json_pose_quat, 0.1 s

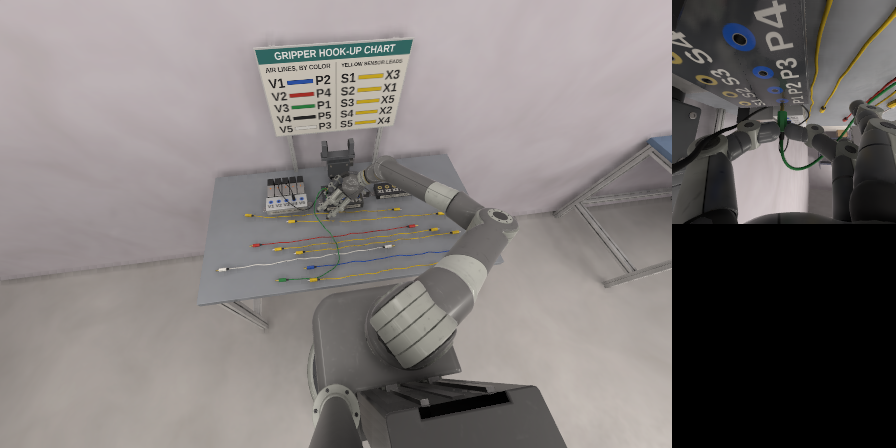R 654 81 930, 20 74 -64, -96 27 2, 5, tips 0 -17 159, 30 94 176, 0 11 162, -30 94 176. Base. Camera 7 146 1762, 51 -8 -86, -15 -99 0
{"arm": {"position": [0.654, 0.081, 0.930], "rotation": [0.331, -0.543, 0.726, 0.261], "gripper": 0.005, "thumb": [0.000, -0.017, 0.159], "index": [0.030, 0.094, 0.176], "middle": [0.000, 0.011, 0.162], "ring": [-0.030, 0.094, 0.176]}, "base": [0.000, 0.000, 0.000]}

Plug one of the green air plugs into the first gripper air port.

{"arm": {"position": [0.653, 0.082, 0.923], "gripper": 0.000, "thumb": [0.000, -0.007, 0.153], "index": [0.030, 0.095, 0.176], "middle": [0.000, -0.005, 0.152]}}
